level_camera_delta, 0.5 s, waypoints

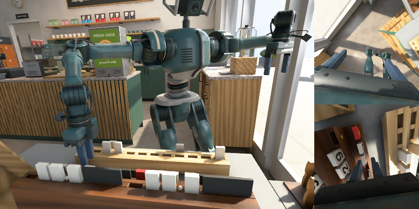R -238 316 460, 0 100 -1, 16 1 99, 26. L 518 108 750, 0 100 0, -91 0 -42, 110. Base. Camera 414, -1 30 95, 100 5 0

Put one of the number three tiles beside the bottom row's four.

R526470612500500500500 L500500500 B499500500
